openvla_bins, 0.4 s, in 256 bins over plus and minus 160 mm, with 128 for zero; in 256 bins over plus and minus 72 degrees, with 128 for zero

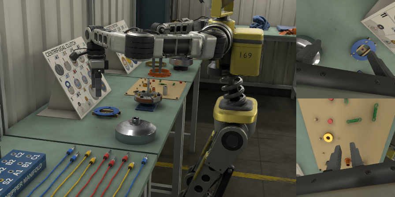R 44 -143 1977, -3 95 30, 100 3 1, 21. L -197 -37 1474, -3 95 31, -25 -30 92, 110. Base. Camera 560, 3 -95 -31

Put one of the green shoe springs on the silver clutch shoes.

141 136 197 129 134 130 49 128 128 128 128 128 128 254 128 128 128
